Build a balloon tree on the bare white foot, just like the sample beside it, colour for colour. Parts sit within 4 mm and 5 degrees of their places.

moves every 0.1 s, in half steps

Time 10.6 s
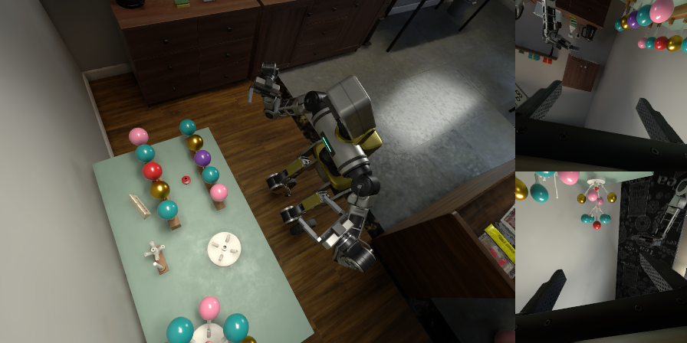C563 R540711426487507401597522489110e567776481 L580701317435510576425511435110e636763290

hold
R500496500 L500496500
R500486500e500486500 L500486500e500486500
R500472500e503472499 L500472500e499472502
R500460500e500460500 L500460500e500460500
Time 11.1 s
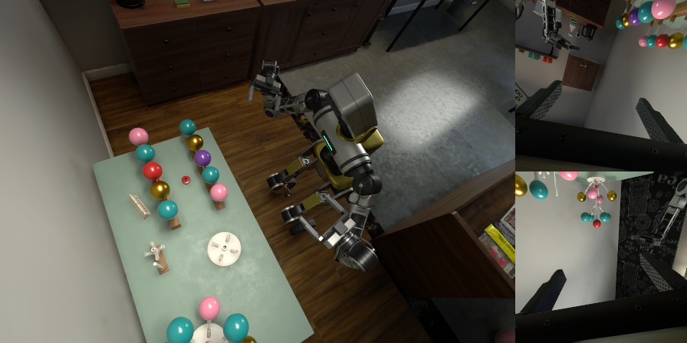C563 R540706426487507401597523489110e566773481 L580697317435510576425511435110e636760290

R500450500e494452504 L500450500e500452496
R500448500e492448505 L500446500e498448493
R500454500e497454503 L500452500e499454497
R500458500e500460500 L500460500e500460500
R500460500e501460498 L500462500e502460501
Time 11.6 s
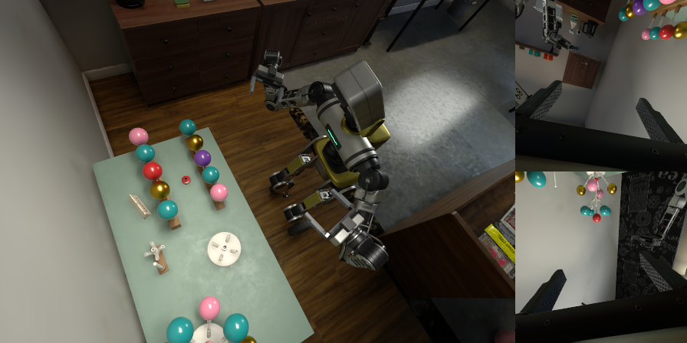C563 R540693426487507401597522489110e565761482 L580684317436510576425511435110e636748289

R500460500e501460498 L500460500e502460501
R500460500e503460499 L500460500e499460502
R500460500e503458499 L500458500e499460502
R500460500e503460499 L500460500e499460502
R500458500e500458500 L500458500e500458500
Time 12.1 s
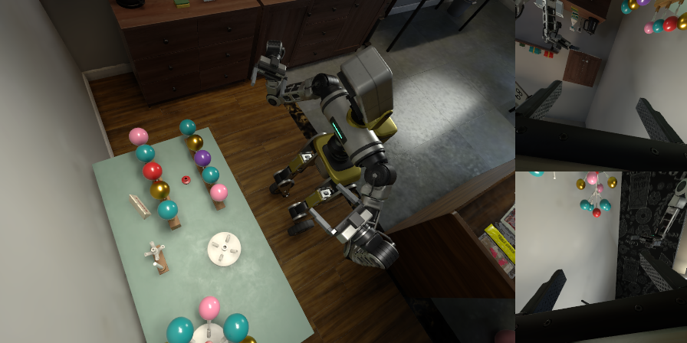C563 R540682426487507401597523489110e565750482 L580673317435510576425511435110e636737289

R500458500e500458500 L500458500e500458500
R500464500e506464496 L500466500e503464503
R500478500e511476493 L500480500e504476508
L500492500
hold
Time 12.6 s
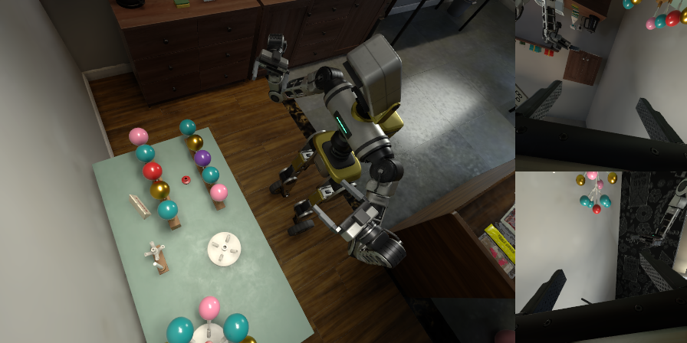C563 R540676426487507401597523489110e567742481 L580667317435510576425511435110e636729290

hold
hold
hold
B501500498
B507500487
B517500470
